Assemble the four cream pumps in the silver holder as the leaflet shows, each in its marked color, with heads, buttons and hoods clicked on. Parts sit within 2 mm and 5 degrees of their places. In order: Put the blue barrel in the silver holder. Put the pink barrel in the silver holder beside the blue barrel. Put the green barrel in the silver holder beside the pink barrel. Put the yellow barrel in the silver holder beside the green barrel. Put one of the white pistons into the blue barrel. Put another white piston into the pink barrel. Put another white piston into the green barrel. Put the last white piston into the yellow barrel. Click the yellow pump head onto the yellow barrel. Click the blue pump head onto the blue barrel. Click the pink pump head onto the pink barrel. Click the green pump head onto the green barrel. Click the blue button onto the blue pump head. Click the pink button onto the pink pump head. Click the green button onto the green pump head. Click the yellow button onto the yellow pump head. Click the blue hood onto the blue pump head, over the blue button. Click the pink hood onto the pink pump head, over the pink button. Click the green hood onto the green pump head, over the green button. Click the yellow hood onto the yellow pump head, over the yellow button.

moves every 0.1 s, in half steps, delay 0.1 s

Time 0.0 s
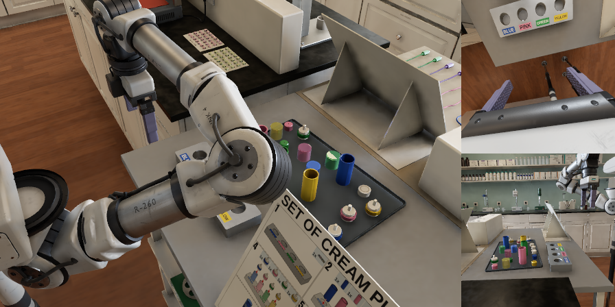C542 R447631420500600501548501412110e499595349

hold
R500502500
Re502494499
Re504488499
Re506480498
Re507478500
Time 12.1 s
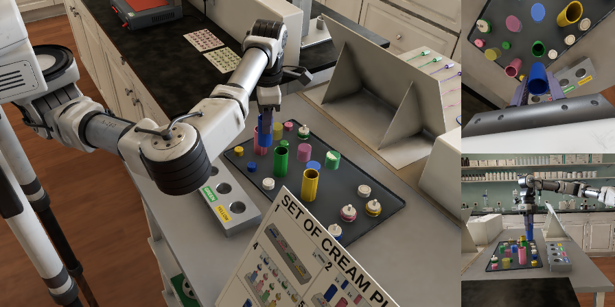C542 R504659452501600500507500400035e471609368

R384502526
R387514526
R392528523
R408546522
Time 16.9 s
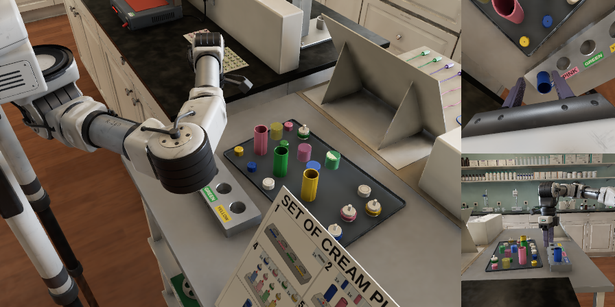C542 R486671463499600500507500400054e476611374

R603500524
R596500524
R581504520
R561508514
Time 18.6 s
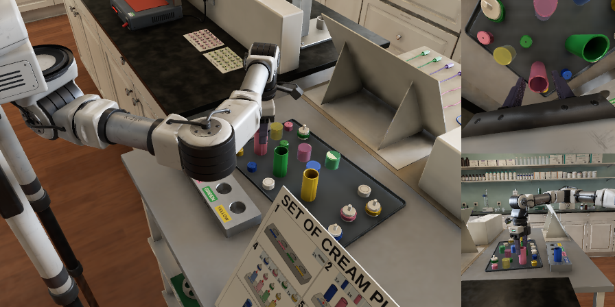C542 R513683470500600500507500400054e483618385

R500508500
hold
hold
R500500500500500500490
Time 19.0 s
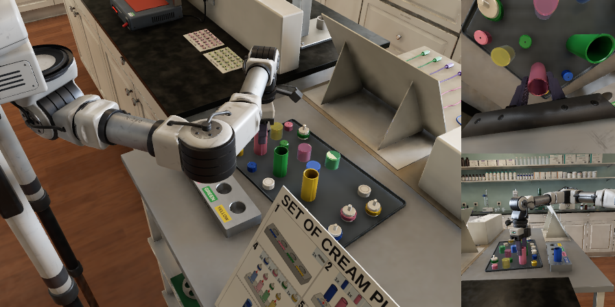C542 R512684470500600500507500400035e483619384

R500500500500500500490
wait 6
R491486494
R481468486
R465448473
R450440459
R432456447
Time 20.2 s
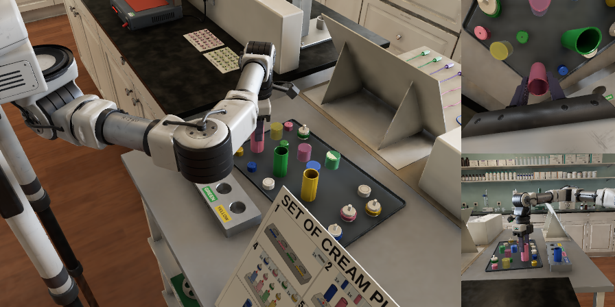C542 R508677466500600500507500400035e479614378

R418478437e449492433
R413494433e442502426
R413498433
R422500442
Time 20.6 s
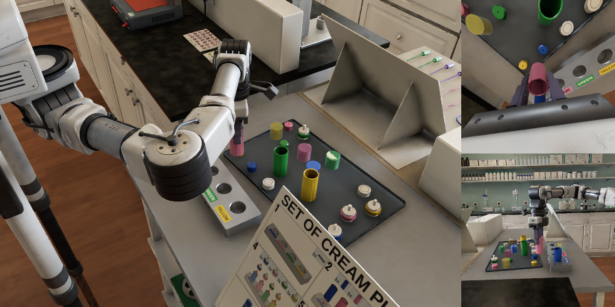C542 R492672454501600500507500400035e468613364

R436500452
R457500469
R474500479
hold
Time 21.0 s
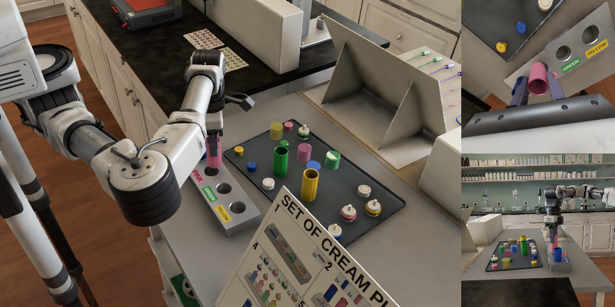C542 R480672445500600500507500400035e460613357

R495500496
hold
R500500500
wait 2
R502512499
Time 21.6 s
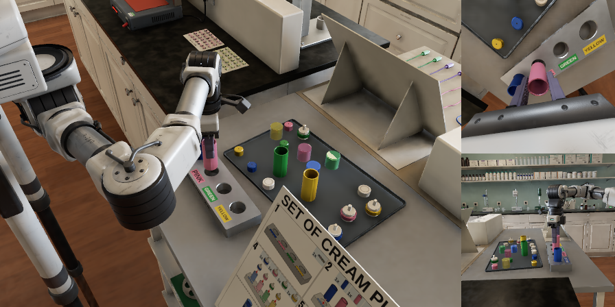C542 R479672444500600500507500400035e459613356

R502522499
R502526499
R500524500
R500522500
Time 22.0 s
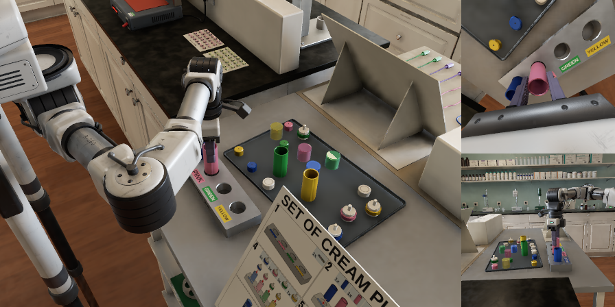C542 R480677444500600500507500400035e459615356

R499522503
R501522502
R501520502
R500516500
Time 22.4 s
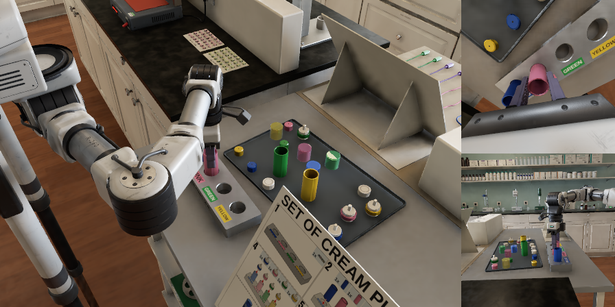C542 R480681444500600500507500400035e460617356

R500512500
R500508500
hold
hold
R500500500
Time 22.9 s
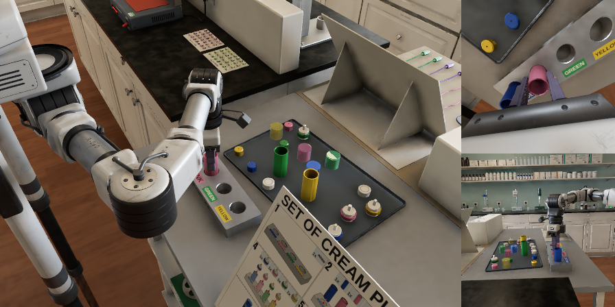C542 R480683444500600500507500400035e460617356

hold
hold
hold
R500500500500500500514
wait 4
